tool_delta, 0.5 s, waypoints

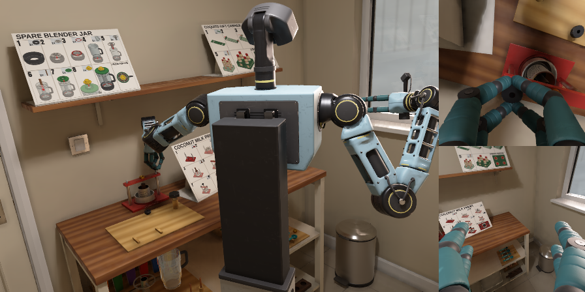R 539 247 1170, -23 20 95, 97 9 22, 112, tips 19 -66 131, 19 66 131, -19 66 131, -19 -66 131. L -365 561 1599, 0 100 0, -57 0 -82, 0, tips 20 6 130, 19 -8 131, -19 -3 130, -19 3 130. Base. Camera 1588, -2 29 96, 100 8 0

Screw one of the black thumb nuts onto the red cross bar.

R500500500500500500500 L500500509t499495498i500509496m500506497r500493496 B500500500
